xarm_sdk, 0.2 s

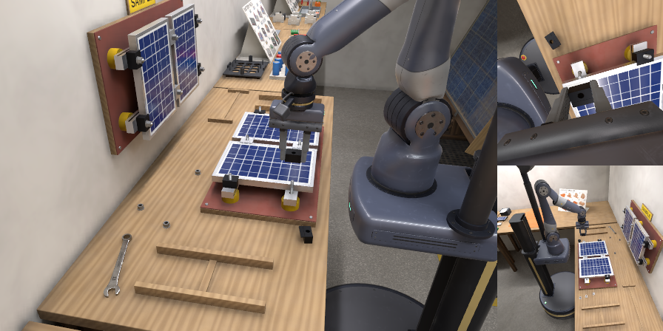R 318 94 163, 1 0 -100, 100 1 1, 35. Base. Camera 258 873 604, 17 -84 -52, -98 -21 1
arm.set_servo_cartesian([318.0, 93.9, 162.7, 179.6, -0.1, 90.5])
arm.set_gripper_position(273)
base.move(0.0, 0.0, 0.0)

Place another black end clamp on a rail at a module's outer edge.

arm.set_servo_cartesian([318.0, 94.4, 156.5, 179.6, -0.1, 90.4])
arm.set_gripper_position(220)
base.move(-0.1, 0.0, 0.0)
